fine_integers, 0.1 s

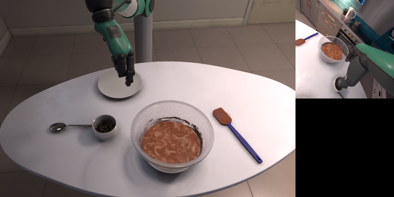R 549 -527 258, 1 -3 -100, 99 -15 1, 52, tips 22 7 153, 21 104 154, 8 55 93. Camera 1110 -813 787, -57 39 -72, 57 82 0
54854,-52725,25819,23607,20354,-160,5197,2163,717,15315,2146,10429,15354,832,5479,9306

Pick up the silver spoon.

53194,-55902,21799,24287,19162,-498,3634,2263,1917,14115,2446,9230,13554,830,5477,9294
